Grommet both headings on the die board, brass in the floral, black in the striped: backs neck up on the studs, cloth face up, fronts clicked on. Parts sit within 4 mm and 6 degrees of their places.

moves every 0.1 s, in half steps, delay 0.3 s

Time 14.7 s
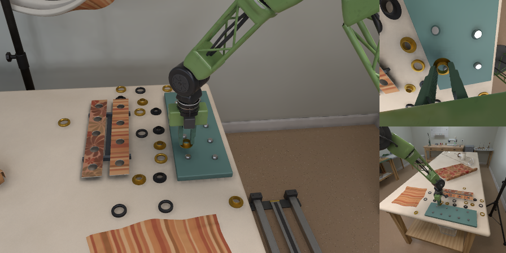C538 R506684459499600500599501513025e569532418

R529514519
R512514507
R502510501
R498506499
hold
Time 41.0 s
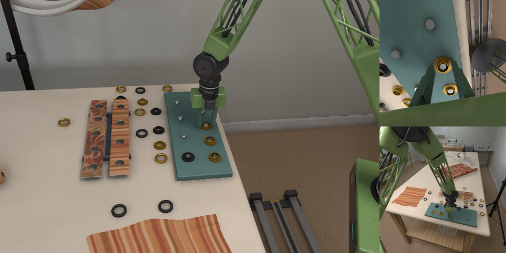C538 R521690490500600500599500512038e567524464

R413492498
R409498497
R407500496502500501500
R410506498
R416510498
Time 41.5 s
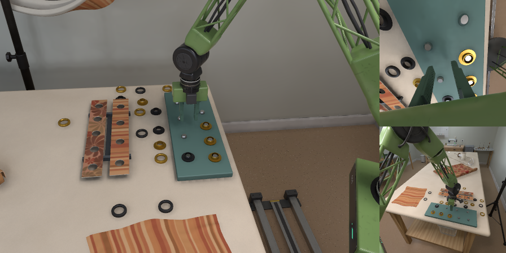C538 R503685489500600500599500512038e563525460

R433516499
R457520498
R480520499
R493516499
R499510502
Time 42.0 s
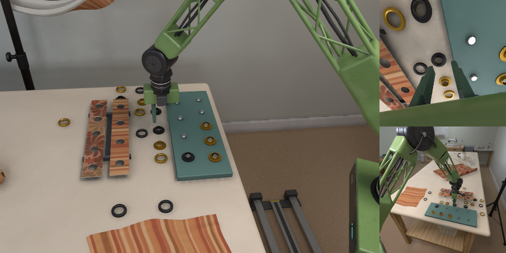C538 R482687488500600500599500512038e550534459

R500506500
hold
R500502500
hold
hold
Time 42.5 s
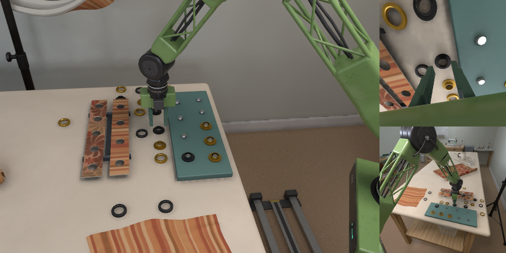C538 R480691488500600500599500512038e547538459

hold
R502508501
R502518501
R500522503
R500520500
R500516500
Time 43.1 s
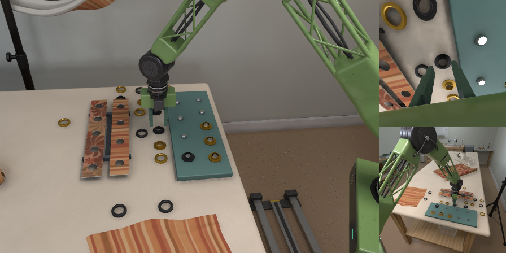C538 R480691488500600500599500512038e547538460

R500512500
hold
R500502500
hold
hold
